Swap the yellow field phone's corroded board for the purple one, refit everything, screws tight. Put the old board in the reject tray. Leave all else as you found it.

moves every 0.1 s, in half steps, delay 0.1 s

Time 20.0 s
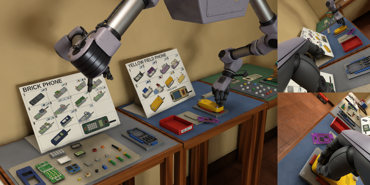C521 R602674660499600501434500425005t515535625i521556626m505554625r488543556l472540551e648580620 L454615585513599511435517426096t515512623i526395624m505394625r484394622l460398603e461563489

R500502500498388496500
R500502500498390496500
R500502500498392496500
R499500498498426496500
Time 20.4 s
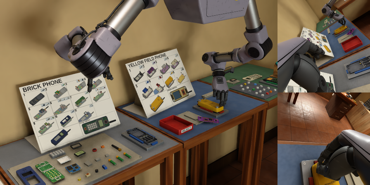C521 R602674660498600500511500401005t515535625i521557626m505554625r488543556l472540551e628591620 L454615585513599511435517426096t515512623i526395624m505394625r484394622l460398603e461563490

R499500498500470496500
hold
hold
R502502499499504498500t501514496i499490497m500498499
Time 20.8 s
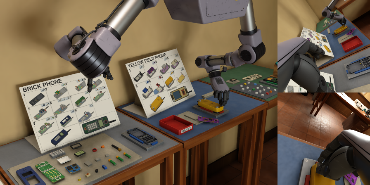C521 R602674660500600500533500406005t515535625i521557626m505553625r488543556l472540551e620594616 L454615585514599511435517426096t515512623i526395624m505394625r484394622l460398603e461563490

R502500499500516500500t501506499i500496499m500499500
R502500499500554500500t500499500i500501500m500501500
R502500499500594500500
R502498499500612500500i500501500m500501500
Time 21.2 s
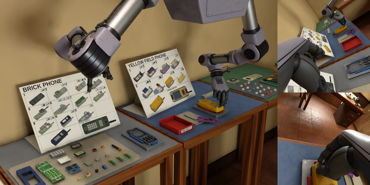C521 R602674660500600500495500400008t515533625i521558627m505555625r488543556l472540551e629591620 L454615585514598511435517426096t515512623i526395624m505394625r484394622l460398603e461563490

R502498499500616500500t501500500i500501500m500501500
R502498499499616503500t501499500i500502500m500502500
R500498500499614503500t501495499i501506499m500507499r500499502l500499502
R500498500499616503500t500494499i501506499m500509500r500499505l500499504
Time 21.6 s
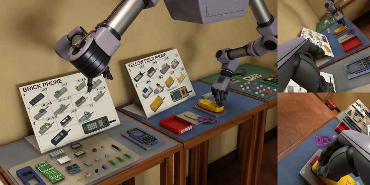C521 R602674660501600500428500430011t515532625i521559627m505557625r488543556l472540551e645582621 L454615585514598511435517426096t515512623i526395624m505394625r484394622l460398603e461563489

R499498498501614502500t500497499m500506500r500498508l500499504
R501500497501614502500t499501500i500501500r500498506l500499505
R501500497503612501500r500499505l500499504
R500500500503598501500r500500503l500499504
